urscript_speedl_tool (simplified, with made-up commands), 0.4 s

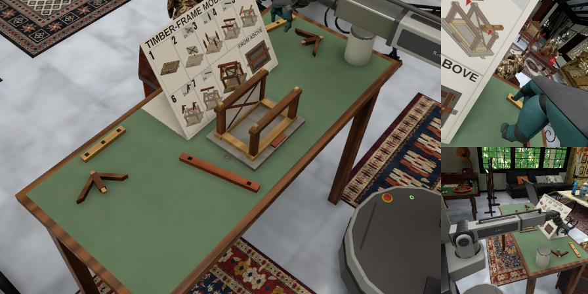R 215 1080 1442, -2 100 0, -59 -1 81, 30, tips 15 14 122, 15 81 123, 6 36 87, -8 31 78, -18 32 70. Base. Camera 1188, 0 78 63, 100 0 0

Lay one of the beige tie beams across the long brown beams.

speedl(in_tool([-0.141, 0.158, 0.083, 0.03, -0.03, 0.03]), a=5)
rq_move(172)
set_thumb([0.000, 0.000, 0.000])
set_index([0.000, 0.000, 0.000])
set_middle([0.000, 0.000, 0.000])
set_ring([0.000, 0.000, 0.000])
set_little([0.000, 0.000, 0.000])
set_base([0.000, 0.000, 0.000])
